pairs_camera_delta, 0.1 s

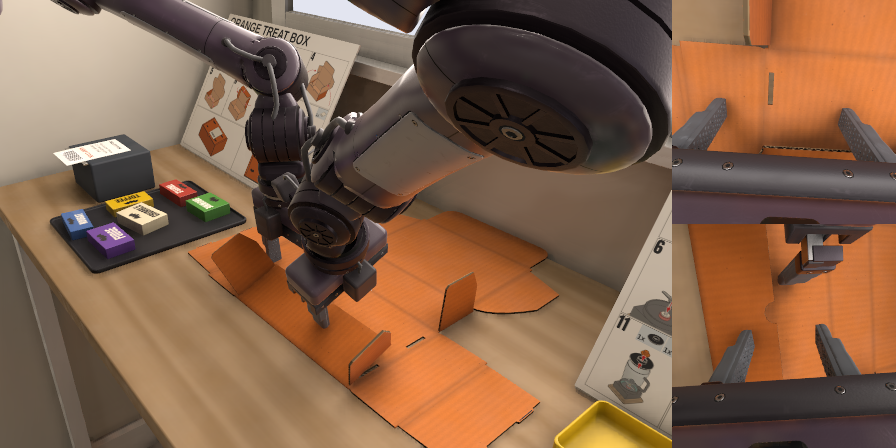R 7 92 740, 6 54 84, 72 -60 34, 60. L -53 66 850, 8 85 52, 64 36 -68, 110. Base. Camera 471, 0 -88 -47

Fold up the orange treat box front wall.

R: position x=+1 y=+6 z=+2 rotation rx=+0.1 ry=+0.3 rz=-0.4 grip=+1 | L: position x=-2 y=+6 z=+3 rotation rx=-0.2 ry=+0.2 rz=+0.2 | base forward=+0 left=+0 turn_left=+0.0
